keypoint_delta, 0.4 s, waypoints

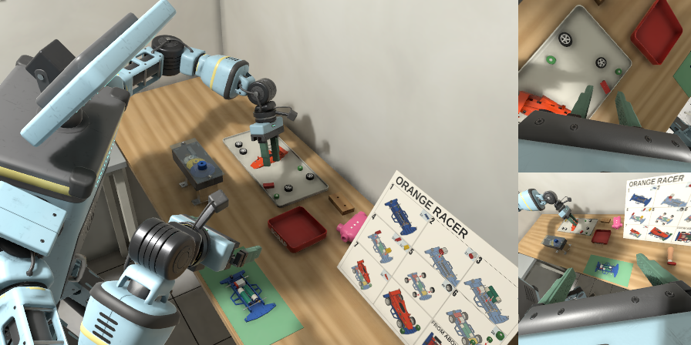R -71 666 657, 37 61 70, 84 10 -53, 110. L 18 949 1257, 12 92 -36, -55 -24 -80, 41. Base. Camera 1039, -1 62 78, 100 2 0

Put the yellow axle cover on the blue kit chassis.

R500500500 L509487520505522541442509564 B500500500
